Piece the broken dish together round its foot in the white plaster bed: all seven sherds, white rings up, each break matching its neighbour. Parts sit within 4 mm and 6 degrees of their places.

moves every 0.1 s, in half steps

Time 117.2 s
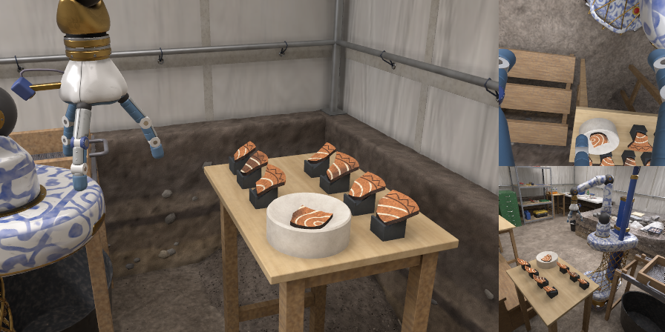C522 R448562417500600500510500599142t500418647i571541647m429541647e373474437

hold
R500494500
R500480500e500482500
R500464500e500464500
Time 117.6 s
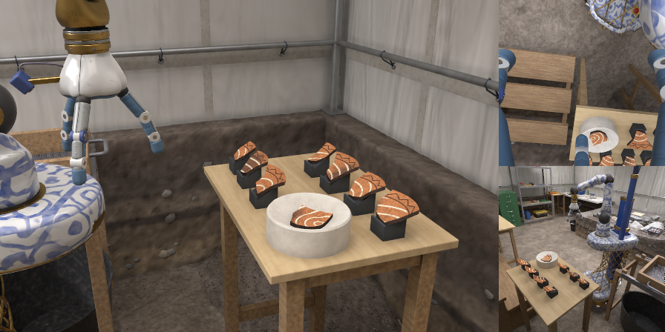C522 R448559417501600500510500599142t500418647i571541647m429541647e373473437

R500454500e500456500
R500454500e499458499
R500458500e500458500
R500470500e504460502
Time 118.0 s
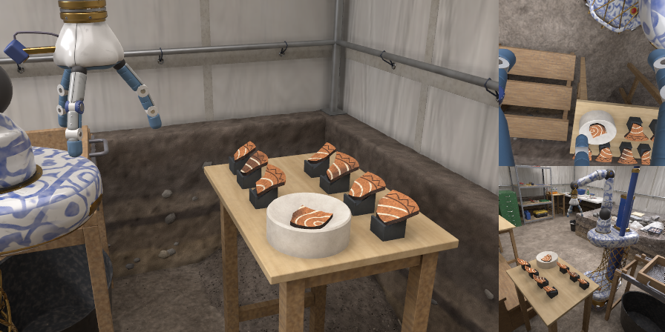C522 R448549417501600500510500599142t500418647i571541647m429541647e372463437

hold
hold
hold
hold
hold
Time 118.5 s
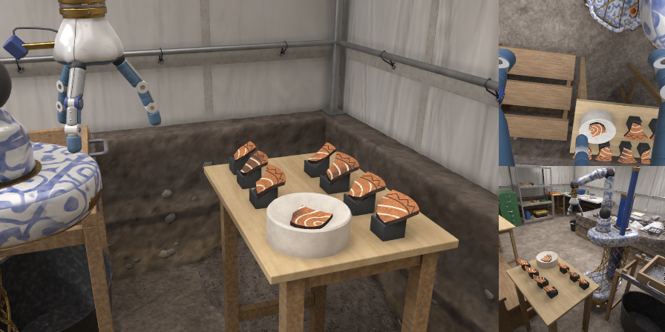C522 R448549417500600500510500599142t500418647i571541647m429541647e373460437

hold
B504500504
B511501510
B519502517
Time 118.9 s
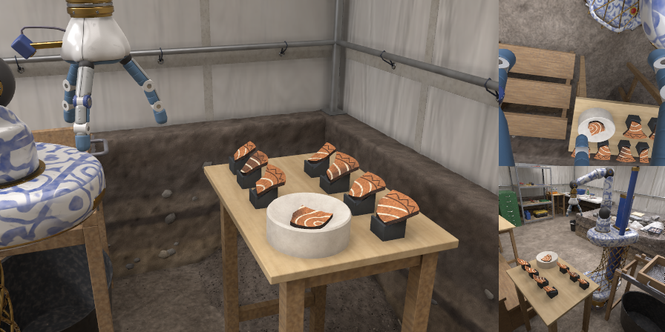C522 R452549419501600500508500600142t500418647i571541647m429541647e375460437

B526503524
B532503529
B536504534
B540505537
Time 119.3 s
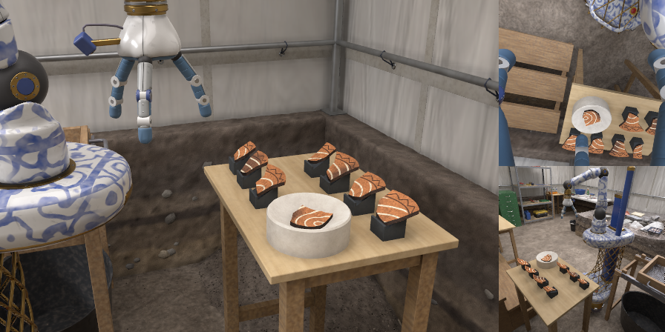C522 R470549427501600500499500600142t500418647i571541647m429541647e391460438

B543505540
B546505542
B546505542
B545505541
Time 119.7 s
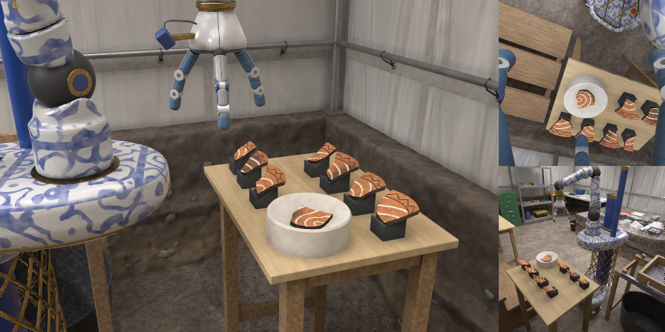C522 R493549441500600500486500599142t500418647i571541647m429541647e413460442

B542505540
B539505537
B535504533
B530503528
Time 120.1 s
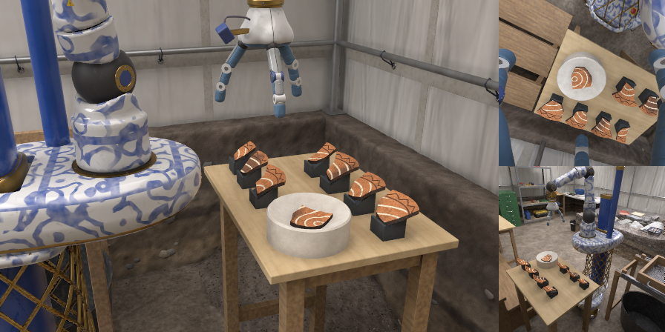C522 R511549455500600500475500597142t500418647i571541647m429541647e432460447

B524502522
B517501515
B510501509
hold
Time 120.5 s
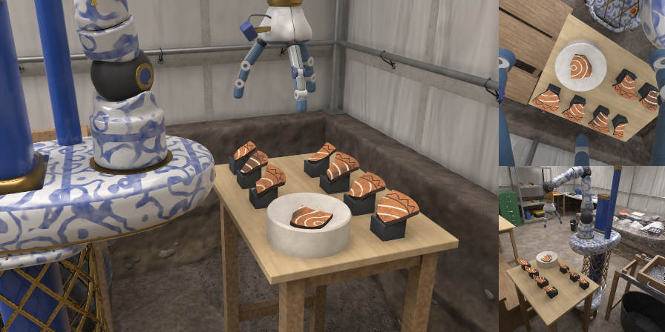C522 R518549461500600500471500596142t500418647i571541647m429541647e441460451

hold
hold
hold
hold
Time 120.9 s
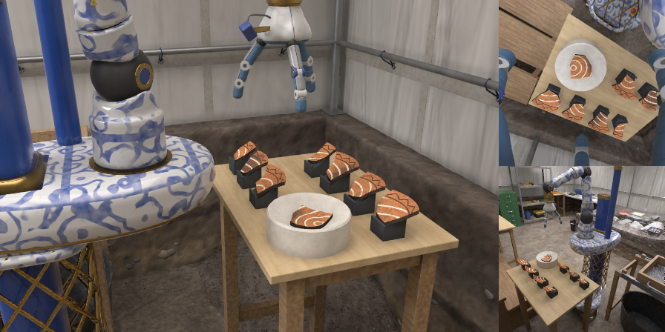C522 R517549461500600500471500596142t500418647i571541647m429541647e440460451

hold
R514510503500508500500t500502500i499499500m501499500
R528522509500518500500t500507500i494497500m506497500
R541534514499528501500t500512500i490494500m510494500
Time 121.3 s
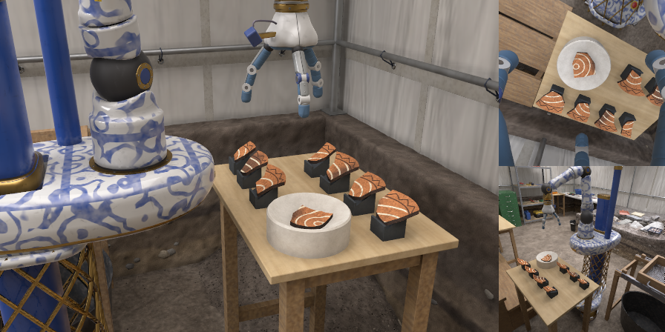C522 R521552463500600500480500598138t500423647i567539647m433539647e444459456

R549540514497534500500t500511500i490495500m510495500
R559540516496538498500t500509500i491495500m509495500e589512677
R562542516496540498500t500506500i491495500m509495500e592532649
R562546513496540498500t500505500i491494500m509494500e588542601
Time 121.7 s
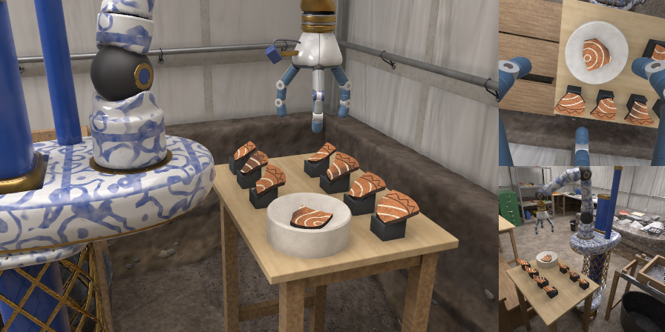C522 R534561466499600497509503600113t500435647i555532647m445532647e463461490

R562546513499540499500t500505500i491494500m509495500e581546572
R560546518499538499500t500506500i491495500m509495500
R559544519497538500500t500507500i490495500m509495500
R559544516497540500500t500508500i490495500m510494500
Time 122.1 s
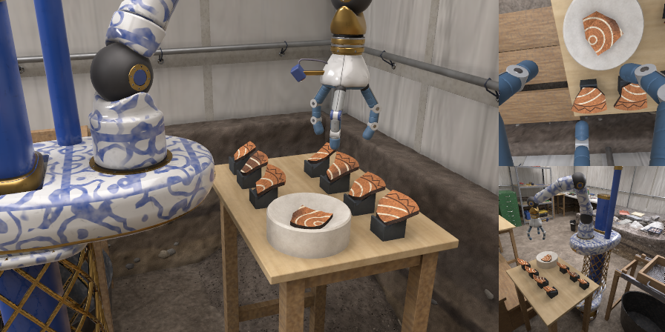C522 R546570469498600495534505594094t500441647i546527647m454527647e481472504

R559544516499540499500t500508500i492495500m509495500
R559546516500540500500t500508500i496497500m504498500
R559546516500540500500t500508500i497498500m503498500e560562523
R560544518500538500500t500509500
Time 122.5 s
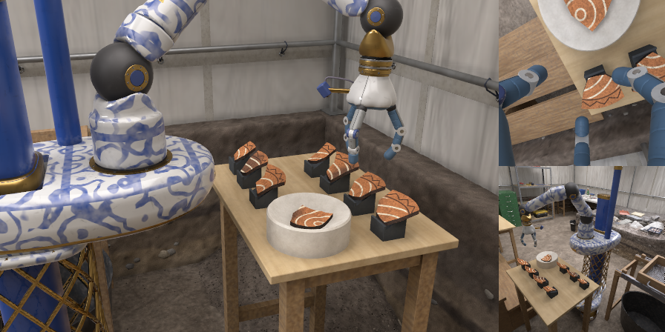C522 R560582473495600495563507577075t500452647i538522647m462522647e495486510

R560544518497538500500t500502499i494497499m506496499
R559544516499540501500t500501500i499500500m501499500
R559544516500540500500t500502500
R559544516500538500500i502501500
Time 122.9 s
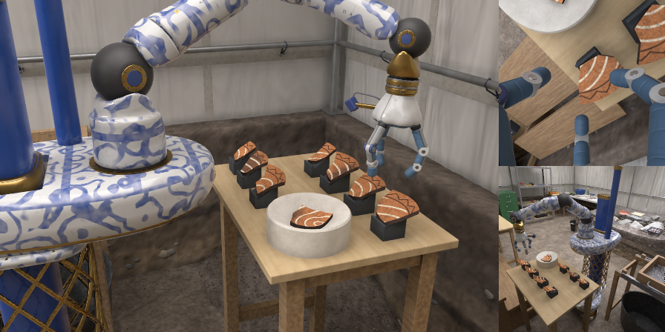C522 R573592477492600495583509555070t500455647i536521647m464521647e507500511

R557546518500538500500
R553546516500536500500e540568487
R548544513500532500500
R536532510500524500500
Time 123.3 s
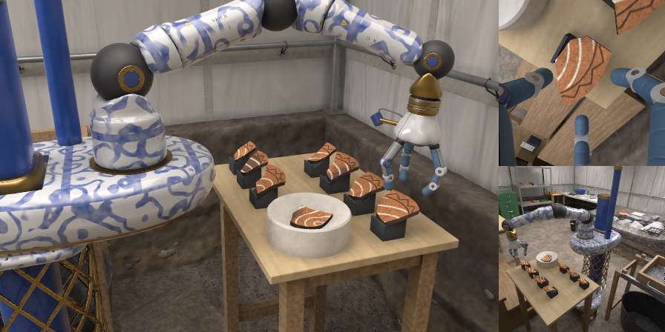C522 R584602480489599496594511533070t500457647i537522647m463521647e516515508

R524520505500516500500
R511508503
R504500502
hold
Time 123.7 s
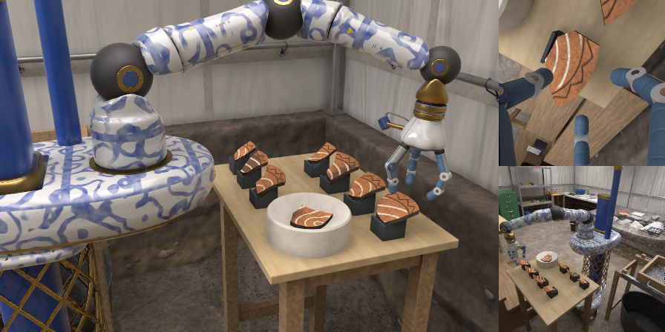C522 R587604481489599497595511528070t500457647i537522647m463521647e518520505

hold
hold
Re499482487
R499500499e501468472
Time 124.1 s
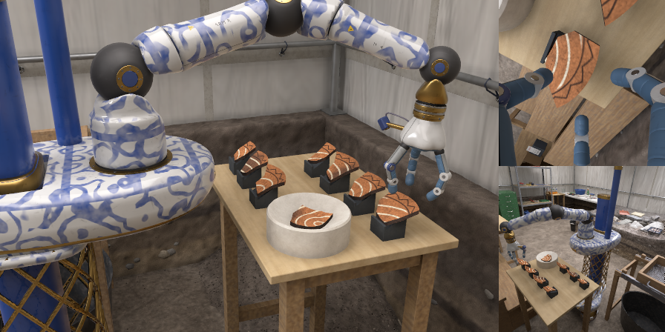C522 R587604480490599497595511528070t500457647i537522647m463521647e519518504

R499500499e501464463
Re500466462
Re501472460
Re503476459
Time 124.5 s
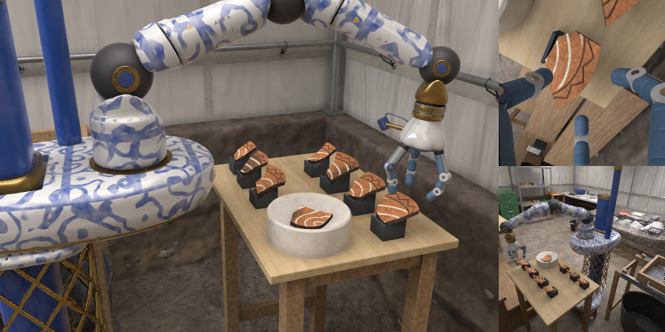C522 R586604480490599497595511528070t500457647i537522647m463521647e519511496

Re501478458
R501498501
hold
hold
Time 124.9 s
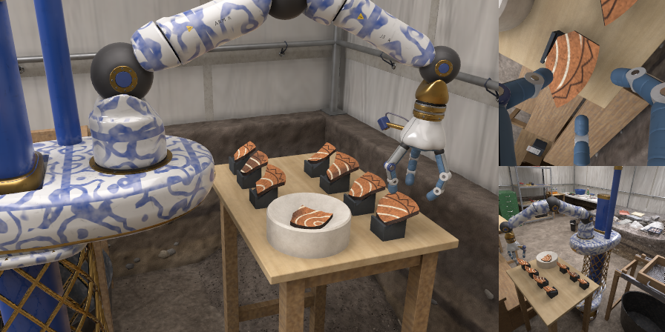C522 R587604481490599497595511528070t500457647i537522647m463521647e519508491

hold
hold
R503510500498500504500t500505500i496497500m505497500
R506522503495500510500
R506532503495500513500t500506500i496497500
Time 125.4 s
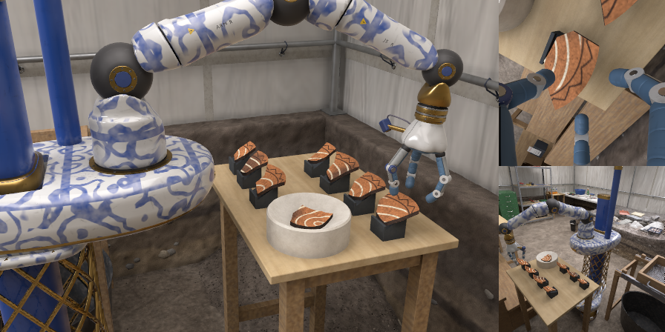C522 R587606481486599495595515528063t500460647i535520647m466519647e521513491

R503534503497500514500t500506500i495498500m505497500
R492528500497500511500i495498500
R480522496497500508500t500503499i496498499m505497499
R476512495t500508498i491494498m510494497
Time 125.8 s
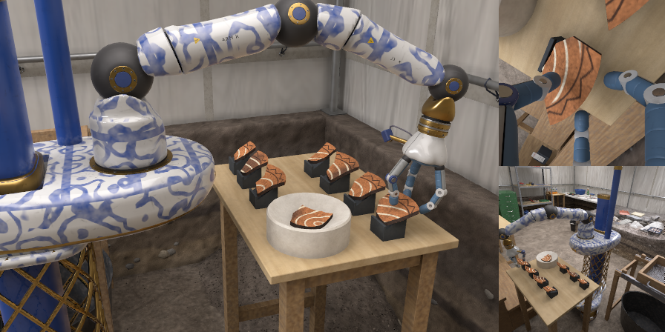C522 R585612481478597493593524527052t500466647i530518647m471517647e524521490

R482504495t500501500i499499500m500500499
R489500497
R492500497m495503501
R496500498t500498500
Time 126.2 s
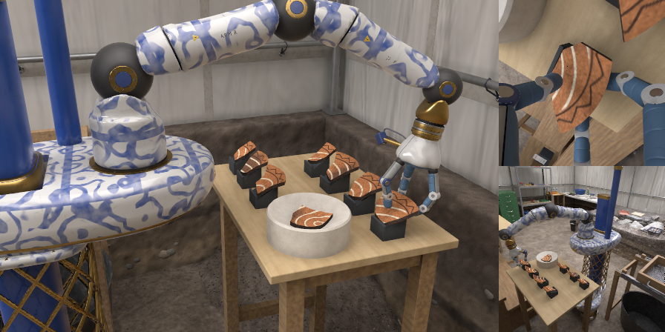C522 R582613480477597493593524527049t500468647i528516646m472517646e523518491

Rm498501501
hold
Rm499500501
hold
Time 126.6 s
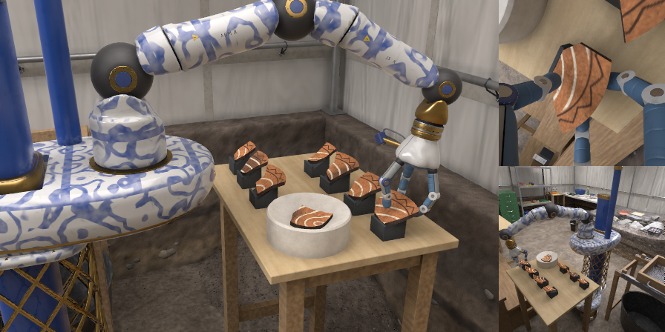C522 R582613480477597493593524527051t500466646i529516647m470518647e523518491

Rt500506501m500499500
hold
Rt500510498
Rt500511497
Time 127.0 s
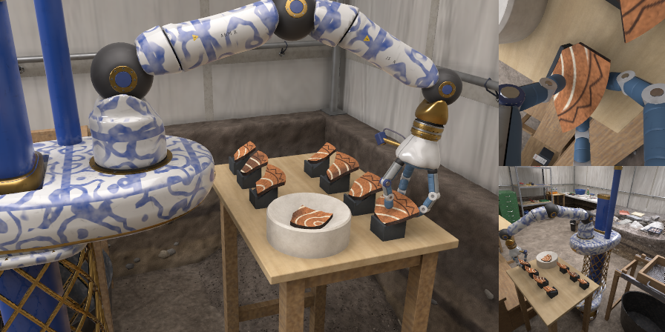C522 R582613480477597493593524527047t500473647i529516647m470518647e523518491

Rt500511497
Rt500509498
Rt500509498
Rt500509497
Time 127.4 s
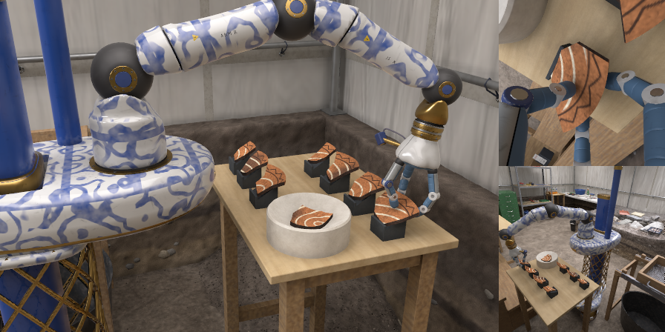C522 R582613480477597493593524527039t500485643i529516647m470518647e523518491

Rt500509497
Rt500509497
Rt500508498
Rt500507498
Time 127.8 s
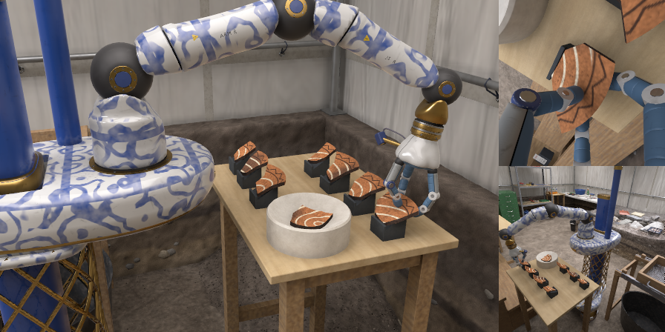C522 R582613480477597493593524527033t500494641i529517647m470518647e523518491

Rt500507498
Rt500508497
R501498501
R503494500
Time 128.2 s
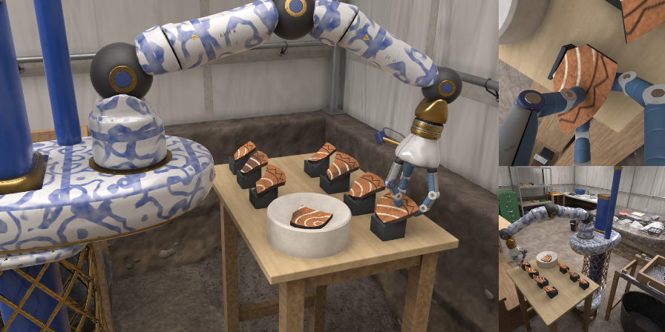C522 R582612480477597493593524527033t500496642i529519647m470519647e523518491

R503488500i500497500m500498500
R500484500t500505497
R500480500
R500476500
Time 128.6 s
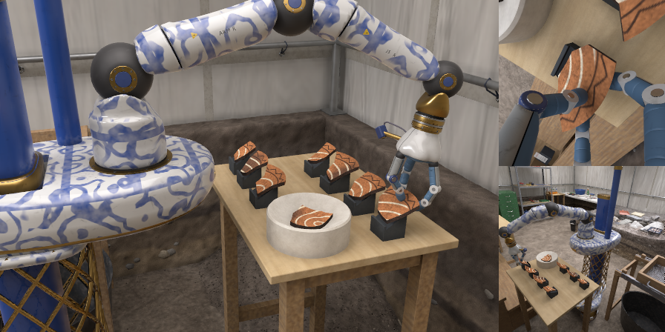C522 R582609480477597493593524527031t500499641i529518647m470518647e522516491

R499470501t500504498
R497464500t500505498
R497458500499498501500
R497456503t500505498
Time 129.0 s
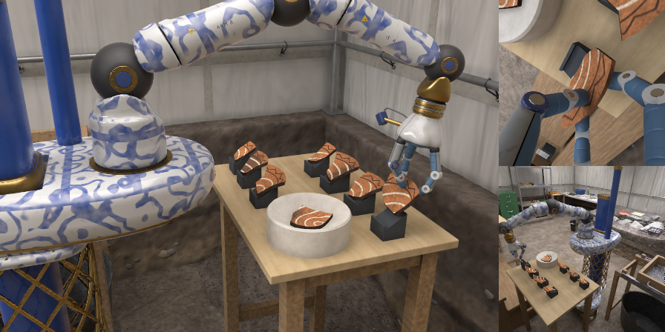C522 R582601480477597492593524528031t500500641i529517647m470518647e521511491

R496460504500496503500i499498500m501498500
R494466503500496503500t500505497
R496480501
hold
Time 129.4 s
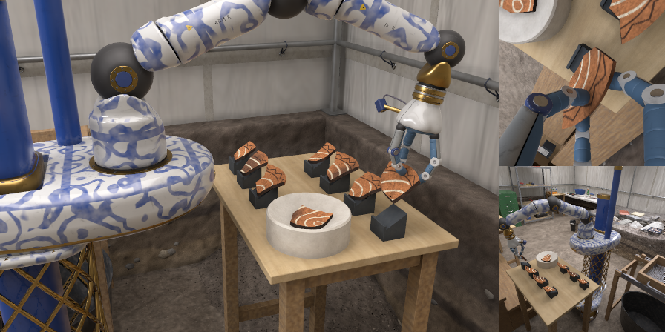C522 R581595480476597492592525529032t500501641i529518647m470519648e519508491

hold
hold
R488488505498492504500
R478478512497484508500
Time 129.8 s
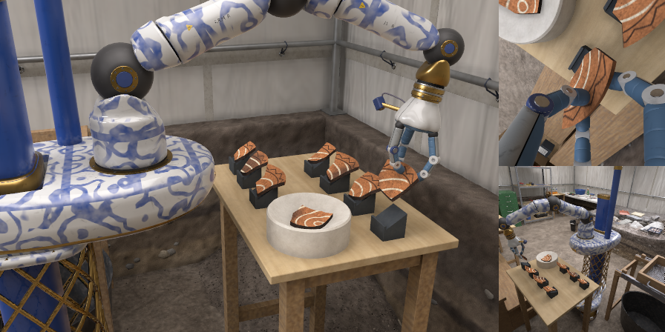C522 R579593481474596490590528533032t500501641i529518647m470519648e519507492

R464476520495476513500
R451480527492468518500
R437486535488458522500
R425492540484452523500
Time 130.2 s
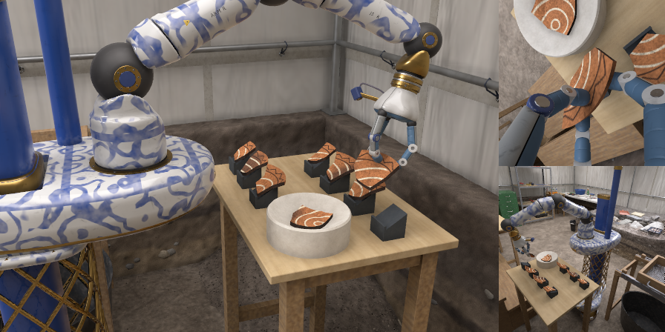C522 R567590487466591475574542553032t500501641i529518647m470519648e514503499

R418498544481448523500
R416506545478446523500
R416524545477448522500
R424540541477452519500
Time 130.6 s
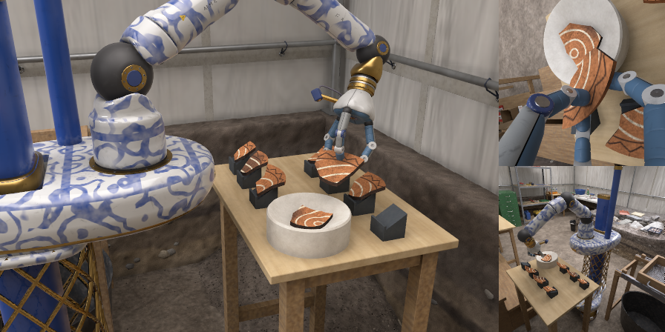C522 R549593496468579448541561567032t500502641i529518647m470519648e504498513

R445548529481464512500
R470548517490480507500
R486538508496490504500
R491524503
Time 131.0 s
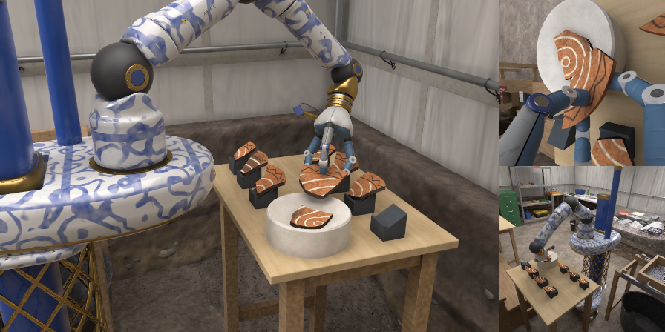C522 R543602499473573437528568568032t500502641i529519648m470519648e500503522

R496512501
hold
hold
hold
R499506499499502496500
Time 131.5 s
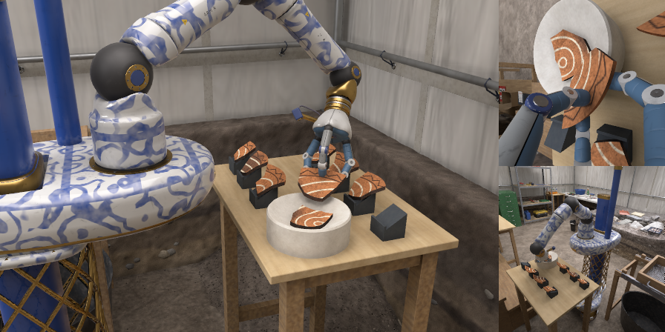C522 R543603499473573438528568568032t500502641i529519648m470519648e500503523

R499516496497502494500
R497518494497502497500
R497518494
R496516493
